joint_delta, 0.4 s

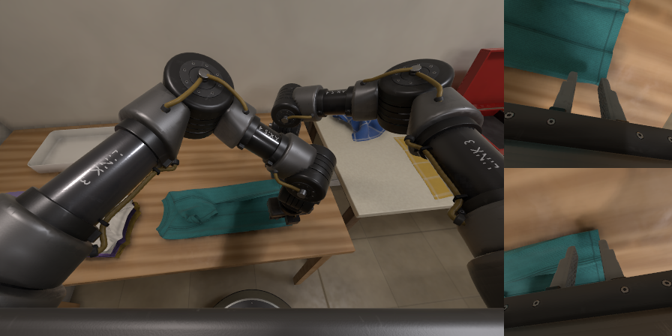R joints 91 8 -113 79 -67 5 -25, 556 -94 62, 0 -1 -100, 13 -99 1, 31. L joints 95 -23 -118 95 -67 -7 36, 397 -97 65, 20 2 -98, 15 -99 1, 31. Torso joints 728. Base. Head 0 52. Camera 125 0 647, 61 0 -79, 0 -100 0

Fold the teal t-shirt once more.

R483493495483509492503500 L458493505457480477451499 B500500500 E500500
